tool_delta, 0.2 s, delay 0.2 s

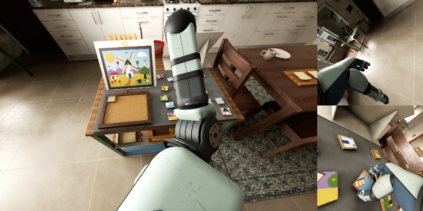R 232 543 556, -1 100 0, 73 1 68, 46, tips 13 10 105, 20 68 106, 5 68 105, -8 34 52. L -547 315 -137, 0 100 0, 88 0 -47, 81, tips 13 10 103, 18 -89 104, 3 -89 105, -11 -90 102. Base. Head -53 55. Camera 576, 0 82 57, 100 0 0

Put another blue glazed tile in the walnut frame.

R533439470500499460485t501513499i500493499m500492499r500500497 L499500500500500500500 B500500500 E501500
